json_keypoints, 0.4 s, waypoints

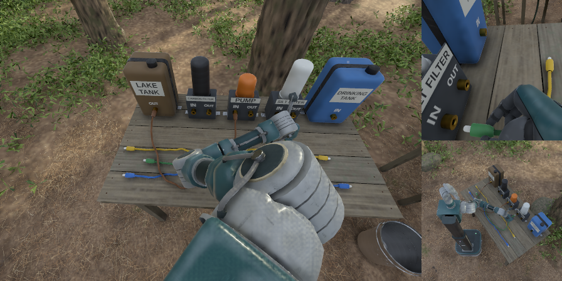R 133 -626 872, 51 -45 -73, -83 -47 -30, 5, tips 14 32 125, 15 61 126, 6 45 62, -10 43 55, -22 42 50. Base. Head -53 56. Camera 94 -61 1461, 34 -45 -83, -80 -60 0
{"arm": {"points": [71.9, -572.2, 959.3, 143.8, -620.4, 875.3, 122.8, -632.1, 867.8], "thumb": [14.0, 32.5, 124.7], "index": [15.4, 60.5, 126.0], "middle": [6.4, 44.8, 62.5], "ring": [-10.3, 43.0, 55.3], "little": [-22.0, 41.8, 50.3]}, "base": [0.0, 0.0, 0.000], "head": [-0.924, 0.976]}

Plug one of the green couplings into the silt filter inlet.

{"arm": {"points": [82.4, -583.0, 962.1, 147.1, -636.3, 875.7, 129.7, -644.2, 869.8], "thumb": [16.8, 49.4, 119.6], "index": [18.2, 43.4, 119.9], "middle": [6.4, 44.9, 62.5], "ring": [-10.7, 42.7, 55.4], "little": [-21.4, 41.0, 51.0]}, "base": [0.0, -0.1, 0.000]}
